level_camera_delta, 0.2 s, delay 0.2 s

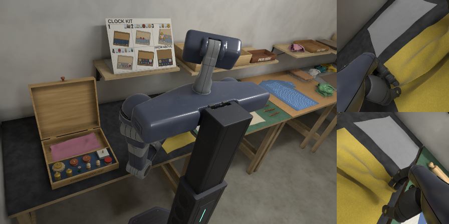R 276 954 1172, -1 100 0, -66 -1 75, 43, tips 15 18 124, 24 75 125, 6 76 125, -10 40 66, -21 39 60. L 101 980 1072, -1 100 1, 42 2 -91, 0, tips 15 -31 124, 18 -46 124, 6 -44 66, -10 -40 59, -21 -40 54. Base. Camera 996, 9 59 80, 99 -15 0

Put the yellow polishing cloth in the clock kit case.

R500500500500500500499t500500500i500500500m500500500r499500500l500500499 L500494501500500500500t501487496i501509496m500499496r499498497l500498498 B500500500
